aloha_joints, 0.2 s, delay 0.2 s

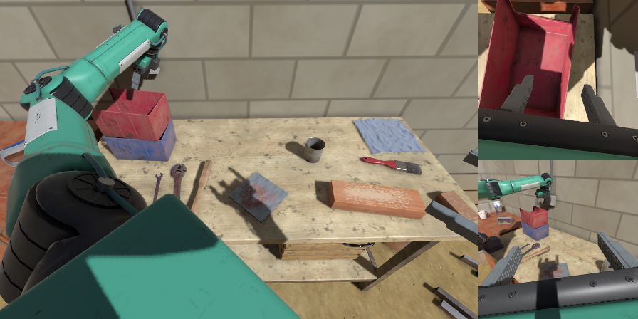R joints 35 30 -23 126 -85 56 -35, 480 -30 450, 11 99 -7, 98 -10 19, 110. L joints 46 79 -32 64 -132 106 98, 429 865 304, -28 38 -88, 83 56 -2, 70. Torso joints 826. Camera 112 58 718, 49 48 -73, 69 -72 0
[0.804, 1.371, -0.563, 1.111, -2.299, 1.842, 1.707, 0.64, 0.603, 0.524, -0.398, 2.206, -1.481, 0.978, -0.619, 1.00, 0.826]

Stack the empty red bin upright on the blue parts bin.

[0.824, 1.387, -0.553, 1.172, -2.289, 1.908, 1.728, 0.64, 0.604, 0.524, -0.399, 2.206, -1.482, 0.978, -0.617, 1.00, 0.826]
